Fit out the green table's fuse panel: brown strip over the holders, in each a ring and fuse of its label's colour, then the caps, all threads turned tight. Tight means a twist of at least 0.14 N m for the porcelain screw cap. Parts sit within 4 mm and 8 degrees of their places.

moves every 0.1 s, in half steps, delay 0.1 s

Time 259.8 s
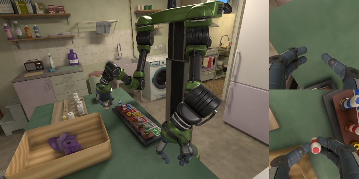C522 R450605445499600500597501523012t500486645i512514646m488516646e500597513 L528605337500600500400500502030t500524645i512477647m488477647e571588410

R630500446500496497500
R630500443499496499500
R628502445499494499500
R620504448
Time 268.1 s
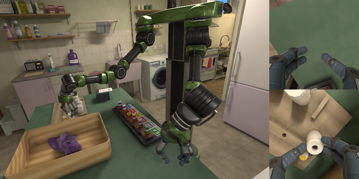C522 R387617446500600500592500461029t500477644i512522646m488523646e465566499 L527605337500600500400500502030t500524645i512477647m488477647e571588410

hold
R507494504
R514486505
R534484507499500499500
R557488509
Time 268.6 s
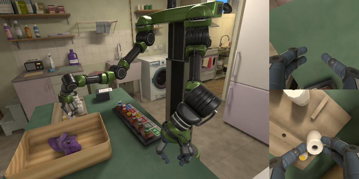C522 R387617446500600500592500461029t500477644i512522646m488523646e466567499 L527605337500600500400500502030t500524645i512477647m488477647e571588410

R568498512497498497500
R563502509
R546506507
R526508505
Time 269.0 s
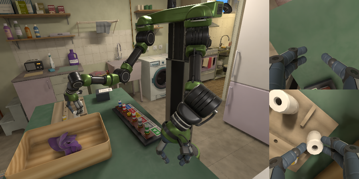C522 R397616447501600499592499461029t500477644i512522646m488523646e472576502 L528605337500600500400500502030t500524645i512477647m488477647e571588410

R510508504500500500500
R502506504
R500504503t500506499i500496499m500495499
Rt500501500i500499500m500499500
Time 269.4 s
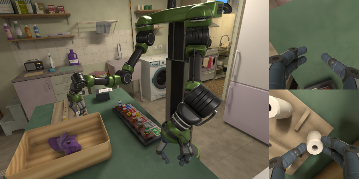C522 R400617447501600499592499462029t500477644i512522646m488523646e474578503 L527605337500600500400500502030t500524645i512477647m488477647e571588410

Rt500499500i500502500m500502500
Rt500497500i500503500m500503500
Rt500496500i500504500m500504500
hold
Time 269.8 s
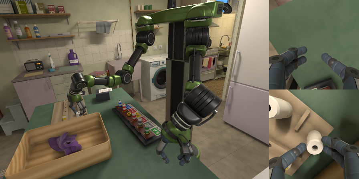C522 R400617447501600499592499462033t500475645i512524646m488525646e474578503 L528605337500600500400500502030t500524645i512477647m488477647e571588410

R500498503i500503500
Ri500503500
Rt500499500i500502500m500501500
hold
Rt500499500
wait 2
R500482503
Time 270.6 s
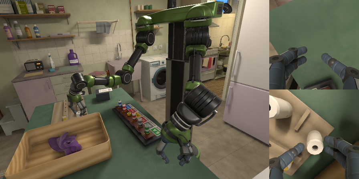C522 R400617447501600499592499462041t500471645i512529646m488528647e474578503 L527605337500600500400500502030t500524645i512477647m488477647e571588410

R496464502t500503500i500496500m500496500
R486448500500498500500t500504500i500495500m500495500
R477446498500494500500
R472456498500480500500t500504500i500496500m500497500
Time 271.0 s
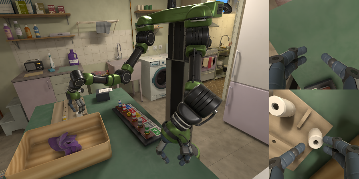C522 R399612447501600499593499462035t500473645i512525646m488525646e473577502 L528605337500600500400500502030t500524645i512477647m488477647e571588410

R470468497499466501500m500498500
R470480497499456501500
R467486494499452501500t500503499i500497499m500497499
R464490494500452500500t500499500i500501500m500500501
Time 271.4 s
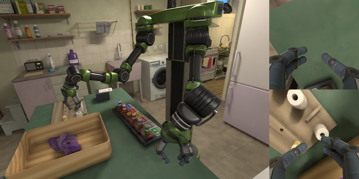C522 R394607446501600499598499480029t500476645i512522646m488523646e470574502 L527605337500600500400500502030t500524645i512477647m488477647e571588410

R459494494501452501500t500500501i500501500m500500501
R459498494499454501500t500499501m500501500
R460500493499454501500
R463500496499452501500
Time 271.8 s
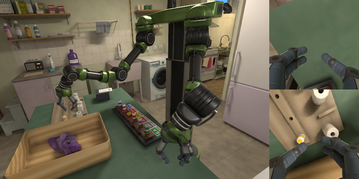C522 R387606444501600500600499508029t500476645i512523646m488522647e467571502 L527605337500600500400500502030t500524645i512477647m488477647e571588410

R466500496499452501500
R469504495499456501500
R469506495499462501500
R473516497499474501500
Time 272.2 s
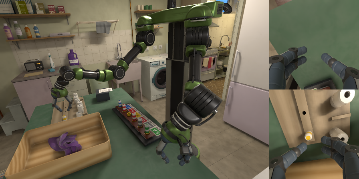C522 R381607443501600500594499535029t500476645i512523646m488523646e463568503 L527605337500600500400500502030t500524645i512477647m488477647e571588410

R477522498
R486518500
hold
hold
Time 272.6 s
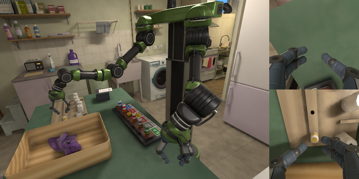C522 R377610442500600500590500543029t500476645i512523646m488523646e460565504 L527605337500600500400500502030t500524645i512477647m488477647e571588410

hold
R503512503
R501526501
R503544503
R501552501t500503500i500497500m500497500
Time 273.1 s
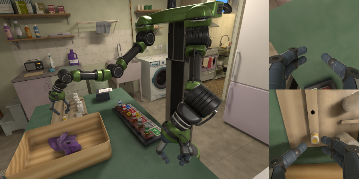C522 R377612442500600499590500543029t500476645i512523646m488523646e460565504 L528605337500600500400500502030t500524645i512477647m488477647e571588410

R503548503i500499500m500499500
R503536503501500501500t500506498i500496499m500496499
R502520504t500501500i500500501m500500501
Rt500503499i500497500m500497500
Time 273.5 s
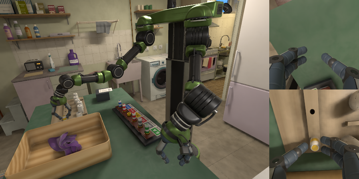C522 R377620442500600500590500543024t500479645i512521646m488521646e461566504 L527605337500600500400500502030t500524645i512477647m488477647e571588410

Rt500499501i500499501m500499501
Rt500502500i500498500m500498500
Rt500501501i500497500m500497500
Rt500504501i500495500m500495500
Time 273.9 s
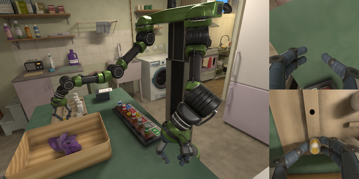C522 R377621442500600500590500543021t500481645i512519647m488519647e461566504 L527605337500600500400500502030t500524645i512477647m488477647e571588410

Rt500504500i500495500m500495500
Rt500505500i500495500m500495500
Rt500502500i500499500m500499500
Rt500505498i500497498m500497498
Rt500508496i500495497m500494497
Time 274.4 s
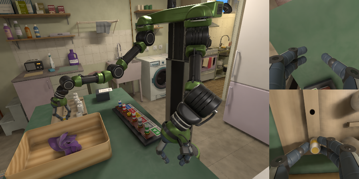C522 R377621442500600500590500543014t500484646i512515647m488516647e461566504 L527605337500600500400500502030t500524645i512477647m488477647e571588410

Rt500510496i500493497m500492497
R501494501i500494498
R501488501t500508497
R501474501
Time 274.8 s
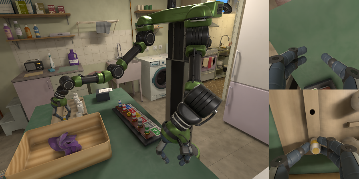C522 R377621442500600500590500543012t500485645i512515646m488516646e461566504 L527605337500600500400500502030t500524645i512477647m488477647e571588410

R504458504
R513432504
R526414505
R558412502
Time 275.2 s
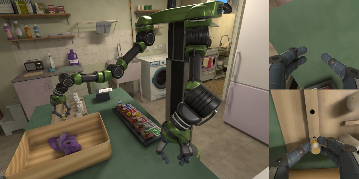C522 R377615442500600500591500543012t500485645i512515646m488516646e461566504 L527605337500600500400500502030t500524645i512477647m488477647e571588410

R593428502
R622454501
R636476501
R642490501
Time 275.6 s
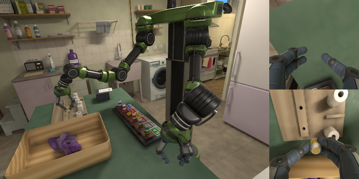C522 R390603442499600500590501543012t500485645i512515646m488516646e468574504 L527605337500600500400500502030t500524645i512477647m488477647e571588410

R643498502
R642500501
R642502501
R642500501
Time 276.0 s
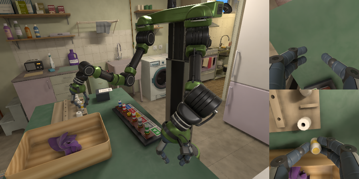C522 R414601441499600500590501543012t500485645i512515646m488516646e481585507 L528605337500600500400500502030t500524645i512477647m488477647e571588410

R643502502
R643500502
R643502502
R642500501
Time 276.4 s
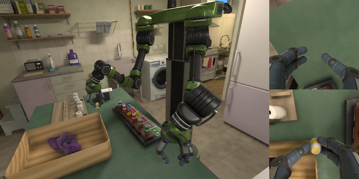C522 R437601441499600500591501542012t500485645i512515646m488516646e494593509 L528605337500600500400500502030t500524645i512477647m488477647e571588410

R642502501
R642502501
R639506501
R626518503
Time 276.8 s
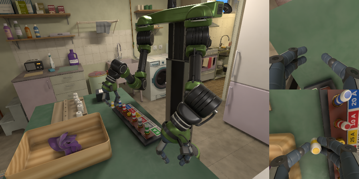C522 R461602441499600500591501543012t500485645i512515646m488516646e505598512 L528605337500600500400500502030t500524645i512477647m488477647e571588410

R609530503
R577538503
R544538503
R517526502
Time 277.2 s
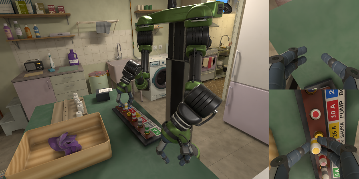C522 R481606441499600500590500543012t500486645i512515646m488516646e514601516 L528605337500600500400500502030t500524645i512477647m488477647e571588410

hold
R501504501
hold
hold
